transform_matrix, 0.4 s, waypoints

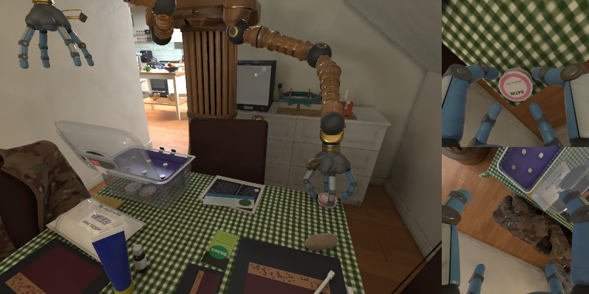R 766 -241 522, 5 5 -100, 98 -20 4, 195, tips 0 -110 179, 109 0 179, 0 109 179, -109 0 179. L 593 756 36, 13 13 -98, 1 -99 -13, 87, tips 0 54 179, 54 0 179, 0 -54 179, -54 0 179. Camera 1386 584 572, -86 -29 -42, -32 95 -1
right matrix: 0.193 0.980 0.053 0.766 0.979 -0.196 0.049 -0.241 0.058 0.043 -0.997 0.522; gripper: 0.195; thumb: 0.000 -0.110 0.179; index: 0.109 0.000 0.179; middle: 0.000 0.109 0.179; ring: -0.109 0.000 0.179
left matrix: 0.992 0.013 0.126 0.593 -0.003 -0.992 0.126 0.756 0.127 -0.125 -0.984 0.036; gripper: 0.087; thumb: 0.000 0.054 0.179; index: 0.054 0.000 0.179; middle: 0.000 -0.054 0.179; ring: -0.054 0.000 0.179

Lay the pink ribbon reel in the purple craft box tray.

right matrix: 0.193 0.980 0.054 0.766 0.979 -0.196 0.050 -0.241 0.059 0.043 -0.997 0.522
left matrix: 0.992 0.013 0.125 0.593 -0.003 -0.992 0.124 0.756 0.125 -0.124 -0.984 0.023; index: 0.053 0.000 0.179; middle: 0.000 -0.053 0.179
